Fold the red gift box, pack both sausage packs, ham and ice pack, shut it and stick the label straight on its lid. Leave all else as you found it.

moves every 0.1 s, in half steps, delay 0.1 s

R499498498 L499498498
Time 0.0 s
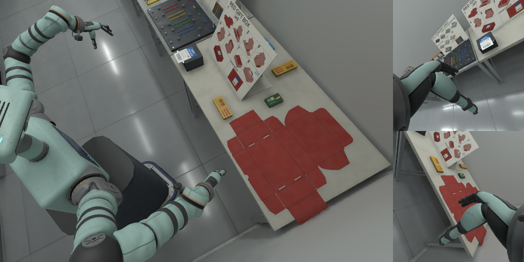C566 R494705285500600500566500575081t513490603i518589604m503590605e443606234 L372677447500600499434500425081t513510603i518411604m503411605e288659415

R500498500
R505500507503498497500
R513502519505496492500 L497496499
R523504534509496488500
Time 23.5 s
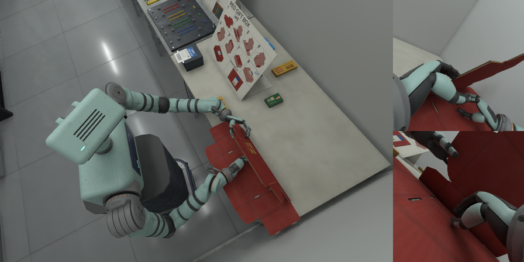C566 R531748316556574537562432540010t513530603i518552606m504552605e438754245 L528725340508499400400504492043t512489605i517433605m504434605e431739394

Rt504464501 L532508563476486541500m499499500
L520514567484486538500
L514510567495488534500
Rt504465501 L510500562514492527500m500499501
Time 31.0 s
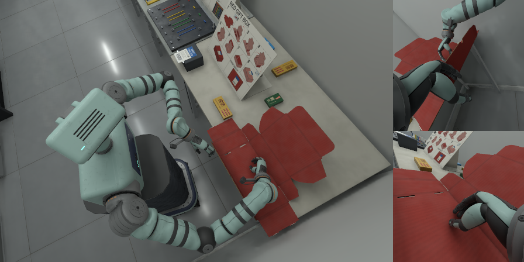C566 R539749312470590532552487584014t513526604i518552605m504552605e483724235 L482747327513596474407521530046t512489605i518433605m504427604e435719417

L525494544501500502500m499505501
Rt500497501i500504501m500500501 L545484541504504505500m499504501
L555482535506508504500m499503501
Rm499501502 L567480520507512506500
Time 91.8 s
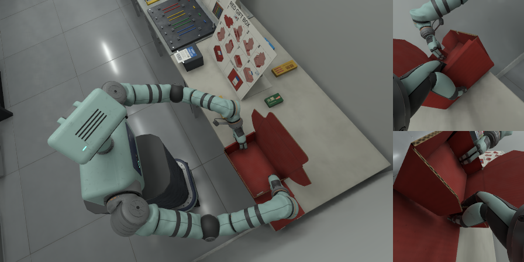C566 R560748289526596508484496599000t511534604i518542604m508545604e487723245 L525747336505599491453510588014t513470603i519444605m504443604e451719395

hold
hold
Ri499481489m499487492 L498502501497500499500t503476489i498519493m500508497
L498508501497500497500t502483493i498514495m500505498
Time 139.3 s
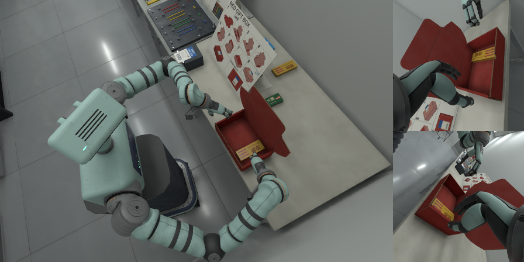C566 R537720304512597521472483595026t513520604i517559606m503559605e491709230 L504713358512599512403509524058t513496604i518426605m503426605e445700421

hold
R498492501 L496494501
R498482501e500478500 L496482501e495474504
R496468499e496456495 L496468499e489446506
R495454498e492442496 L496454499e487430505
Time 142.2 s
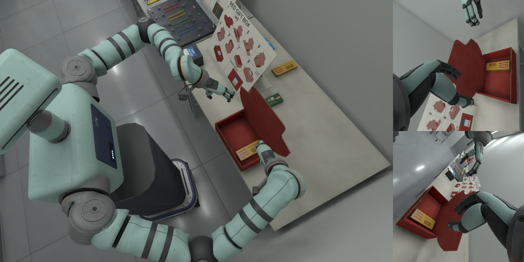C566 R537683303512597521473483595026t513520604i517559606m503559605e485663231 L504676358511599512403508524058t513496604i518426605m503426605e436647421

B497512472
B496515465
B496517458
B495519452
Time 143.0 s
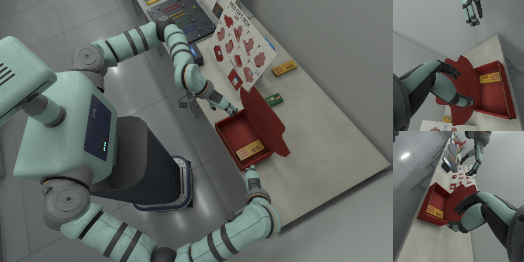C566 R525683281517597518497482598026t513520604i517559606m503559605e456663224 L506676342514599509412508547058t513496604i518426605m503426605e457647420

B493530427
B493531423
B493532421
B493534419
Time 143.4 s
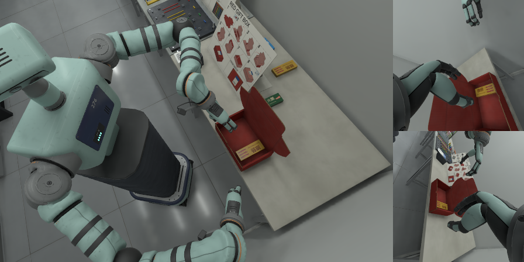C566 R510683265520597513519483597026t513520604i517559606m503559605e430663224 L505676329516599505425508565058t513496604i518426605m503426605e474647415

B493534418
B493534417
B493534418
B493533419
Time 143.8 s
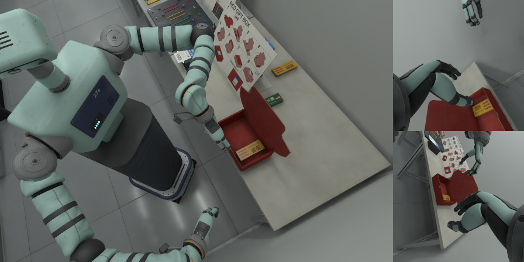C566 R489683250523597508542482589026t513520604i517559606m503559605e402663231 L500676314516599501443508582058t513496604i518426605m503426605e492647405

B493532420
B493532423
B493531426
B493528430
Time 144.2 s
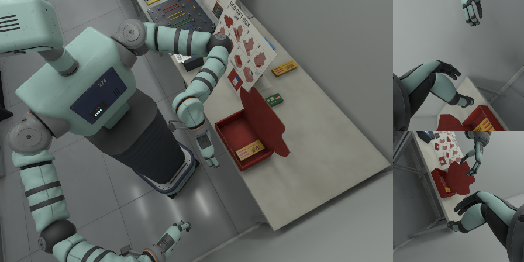C566 R466683242524597502563482576026t513520604i517559606m503559605e376663244 L492676301516599497465508593058t513496604i518426605m503426605e506647392

B494526434
B494525440
B495523445
B495520451
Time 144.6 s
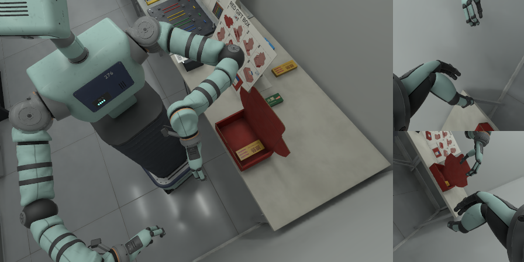C566 R445683240524597497577483562026t513520604i517559606m503559605e358663260 L483676292515599494485508598058t513496604i518426605m503426605e515647378

B496517458
B496514464
B497512471
B498509479
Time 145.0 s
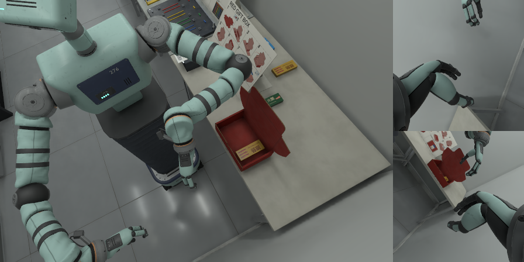C566 R432683240524597494584483551026t513520604i517559606m503559605e348663272 L476676287514599492498508600058t513496604i518426605m503426605e519647368

B499506486
hold
hold
hold
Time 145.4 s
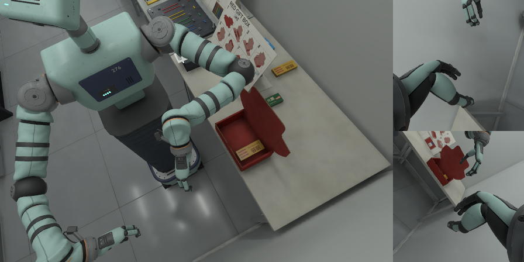C566 R427683241523597493587483547026t513520604i517559606m503559605e345663276 L474676285514599491503509600058t513496604i518426605m503426605e521647364

hold
hold
hold
hold
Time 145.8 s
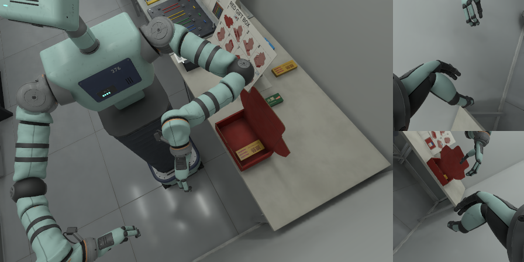C566 R427683241523597493587483547026t513520604i517559606m503559605e345663276 L473676285514599491503508600058t513496604i518426605m503426605e521647364

hold
hold
hold
L498496501
L499492496495504498500
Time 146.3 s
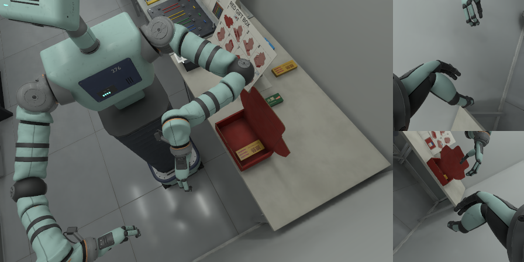C566 R427683241523597493587483547026t513520604i517559606m503559605e345663276 L474676285514599491503508600058t513496604i518426605m503426605e521647364

L498488488490508495500e503492501
L497482480485512493500e502482499
L494474472479516489500e501480497
L492468467473522484500e502478499
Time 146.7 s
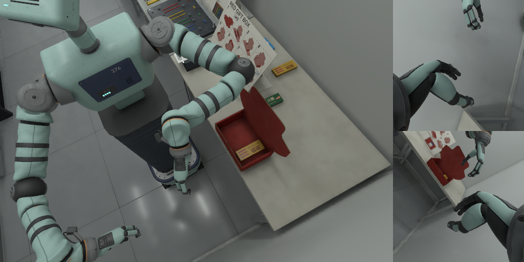C566 R427683241523597493587483547026t513520604i517559606m503559605e345663276 L473674282516597484509515598058t513496604i518426605m503426605e521645364

L488462462468528482500e503474501
L486454461463534475500e503468501
L480448463459542468500e500464500
L471444468456550461500e501460504
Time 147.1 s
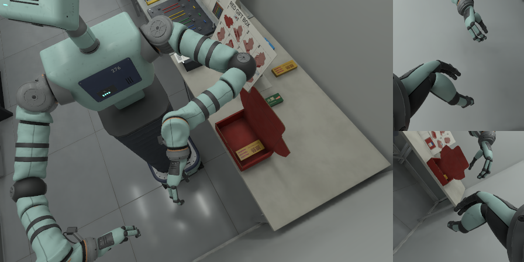C566 R427683241523597493587483547026t513520604i517559606m503559605e345663276 L471666272524587458532534588058t513496604i518426605m503426605e521638364

L464440477453558453500e499456504
L456446490455564446500e501458508
L451458505456570437500e502454512
L450474520460576432500e497450510
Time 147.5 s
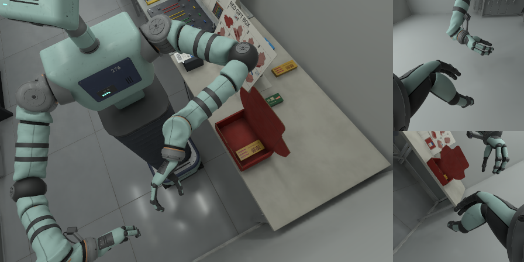C566 R427683241523597493587483547026t513520604i517559606m503559605e345663276 L463653265523557422576539552058t513496604i518425605m503426605e521629365

L457492539464580426500e497448514
L467516557469584420500
L486538571477584415500
L511556581486584414500
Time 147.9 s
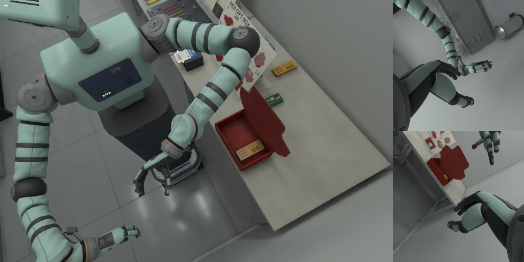C566 R427683241523597493587483547026t513520604i517559606m503559605e345663276 L453651272492526404599494490058t513496604i518425605m503426605e521618369

L540568592497582416500
L570570598508576416500
L597566601517570419500e491456522
L616554602528562424500e493464522
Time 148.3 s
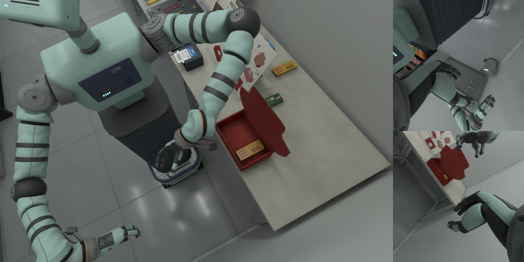C566 R427683241523597493587483547026t513520604i517559606m503559605e345663276 L460666292456538419554440442058t513496604i518425605m503425605e520607375

L631536601533552428500e491466522
L634516598538542435500e490468521
L629498596543532442500e490472519
L620482590544522450500e489472517
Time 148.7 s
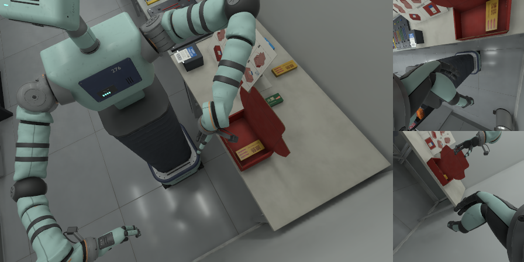C566 R427683241523597493587483547026t513520604i517559606m503559605e345663276 L491676317461581455487447416058t513496604i518425605m503425605e519598383

L605474583542514457500e490478514
L588466577538508463500e492480514
L572466568533502469500e493484511
L557468556526500473500e495488508
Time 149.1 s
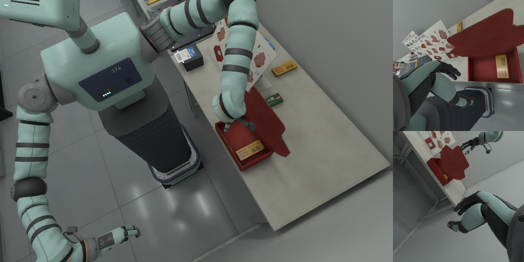C566 R427683241523597493587483547026t513520604i517559606m503559605e345663276 L512672334482597481468476408058t513496604i518425605m503425605e518595387

L542472544522498479500e496492506
L529476534516496486500e496494501
L519482523512496491500e496494499
L509490514507498495500e497498497
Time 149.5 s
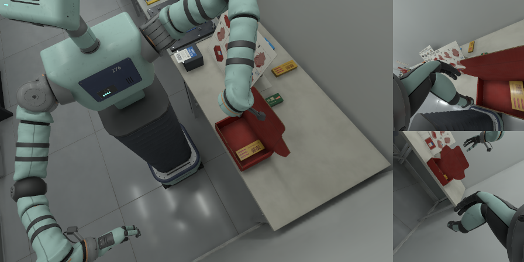C566 R427683241523597493587483547026t513520604i517559606m503559605e345663276 L523666344498600497467496406058t513496604i518425605m503425605e517592390

hold
hold
hold
hold
hold
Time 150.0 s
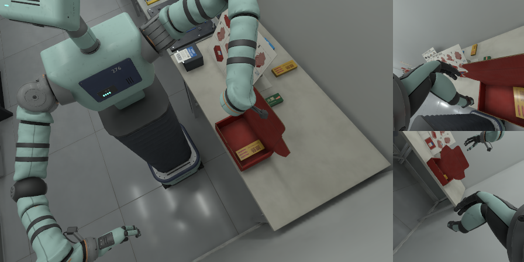C566 R427683241523597493587483547026t513520604i517559606m503559605e345663276 L525665346500600500468500405058t513496604i518425605m503425605e517592391

L497498503
L496498501
L496498501
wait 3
B502506500
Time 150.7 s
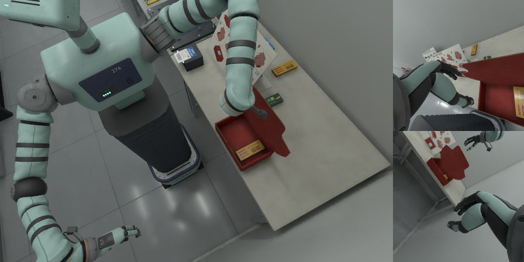C566 R427683241523597493587483547026t513520604i517559606m503559605e345663276 L524665346500600500468500405058t513496604i518425605m503425605e517592390

B505519500
B509534500
B511544500
B512547500
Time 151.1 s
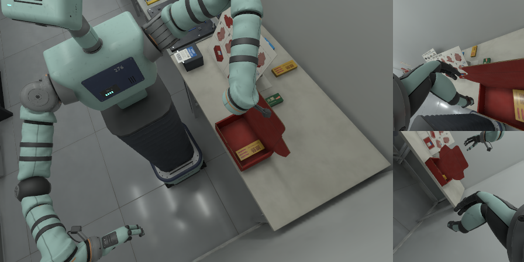C566 R433683242524597493586482547026t513520604i517559606m503559605e353663278 L529664347501600500468501405058t513496604i518425605m503425605e525592392

B511543500
B509532500
B504515500
hold
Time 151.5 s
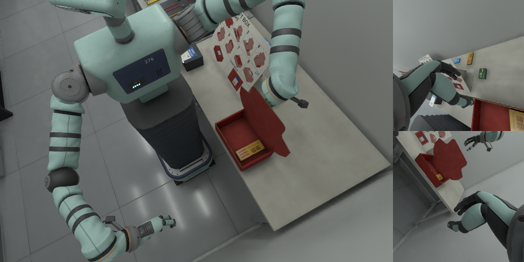C566 R457683248522597492587484547026t513520604i517559606m503559605e371663282 L554667353498600500468499405058t513496604i518425605m503425605e543592397

hold
hold
hold
hold
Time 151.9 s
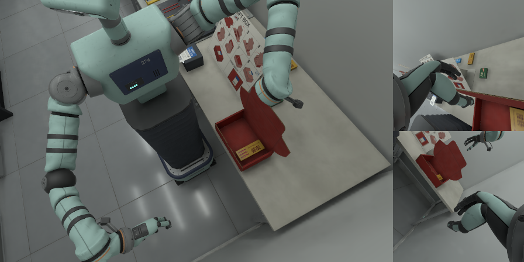C566 R451683247524597493587482547026t513520604i517559606m503559605e371663283 L548664352501600500467500405058t513496604i518425605m503425605e543592397

hold
hold
hold
hold
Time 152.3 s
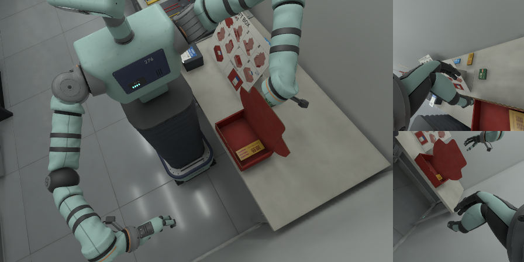C566 R455683248523597493587483547026t513520604i517559606m503559605e372663282 L552666353499600500468500405058t513496604i518425605m503425605e544592397

L529502526500492500500t500501500i500499500m500498500e518522525
L575514554500482500500t500507500i500493500m500493500e534542552
L590524567500480500500e534550558
L588532572500480500500e528548554
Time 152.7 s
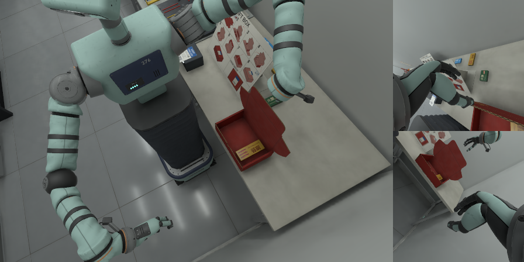C566 R453683247524597493587482547026t513520604i517559606m503559605e372663282 L558667357499600500474500403063t513498604i518423605m503423605e547597403

L580538573499478498500e522546549
L571540572501478497500e518544544
L563544573501480497500e514542539
L557548575501480497500
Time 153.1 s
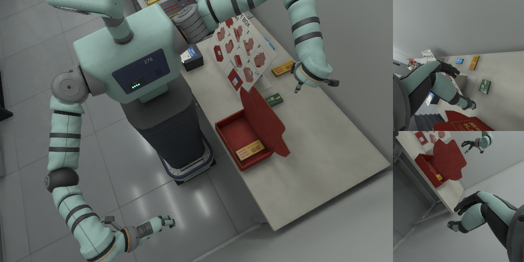C566 R454683248523597493587483547026t513520604i517559606m503559605e372663282 L576675373499600500490500401072t513503604i518419605m503419605e552607415

L555552576499480498500
L552554579499480498500
L547554583499478498500
L542554585499478498500
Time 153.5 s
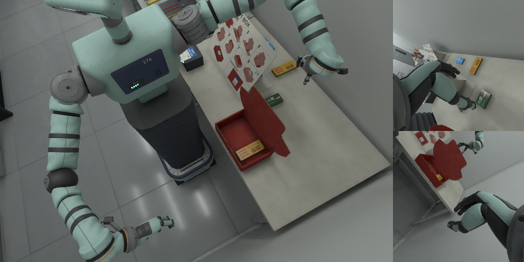C566 R454683247523597493587483547026t513520604i517559606m503559605e372663282 L589687389499600500505500400072t513504604i518419605m503419605e554614422

L535554585502480499500
L529554585502480499500
L521556586499480498500
L515556588499482498500
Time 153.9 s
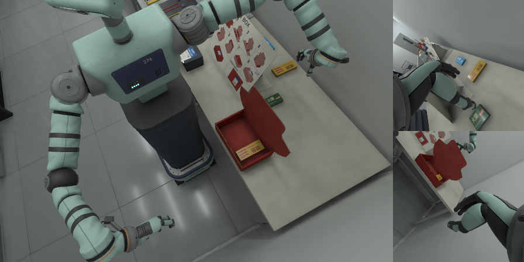C566 R454683248523597493587483547026t513520604i517559606m503559605e372663282 L598700408499600500522501402072t513504604i518419605m503419605e555619426

L509556588499484498500
L501558589499484498500
L492560588499488498500
L483560583500490500500
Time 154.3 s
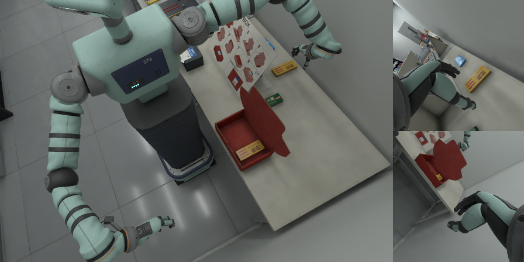C566 R454683248523597493587483547026t513520604i517559606m503559605e372663282 L600714427500600500535500406072t513504604i518419605m503419605e555625429

L478554574500492500500
L477544559
L484522533501498497500
L493504511
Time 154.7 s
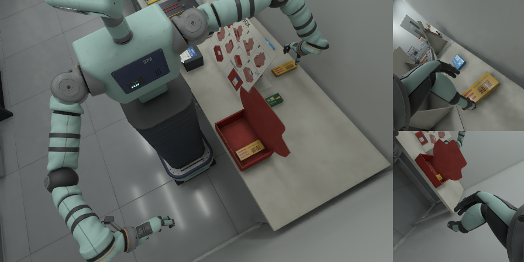C566 R454683248523597493587483547026t513520604i517559606m503559605e372663282 L597728444500600500540500408072t513504604i518419605m503419605e555630432

L496496501500500500500
hold
L498496501
L498504501
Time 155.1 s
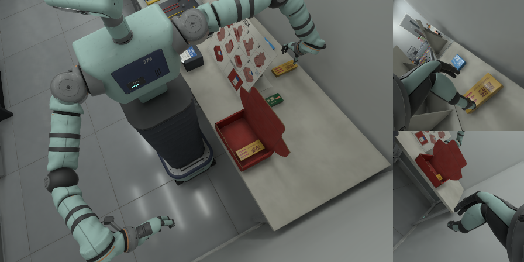C566 R454683247523597493587483547026t513520604i517559606m503559605e372663282 L596728444500600500540500409072t513504604i518419605m503419605e555630432

L496538501
L494572502
L496578501
L496566499
